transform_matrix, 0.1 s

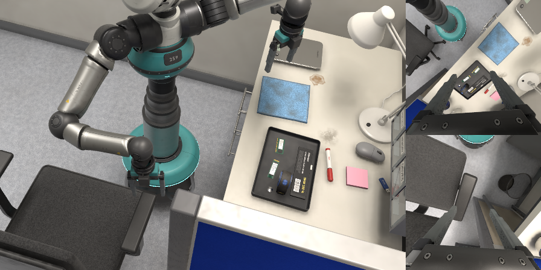R 385 -240 810, 13 2 -99, 50 86 9, 80. L 299 261 1104, -1 0 -100, -8 100 0, 80. Camera 976 -497 2074, -46 34 -82, 49 87 8
right matrix: -0.858 0.498 0.127 0.385 0.505 0.863 0.025 -0.240 -0.097 0.085 -0.992 0.810; gripper: 0.080
left matrix: -0.997 -0.078 -0.006 0.299 -0.078 0.997 0.001 0.261 0.006 0.002 -1.000 1.104; gripper: 0.080

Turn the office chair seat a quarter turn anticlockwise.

right matrix: -0.786 0.615 0.069 0.378 0.617 0.787 0.014 -0.259 -0.046 0.053 -0.997 0.772
left matrix: -0.997 -0.078 -0.006 0.299 -0.078 0.997 0.002 0.261 0.006 0.002 -1.000 1.104
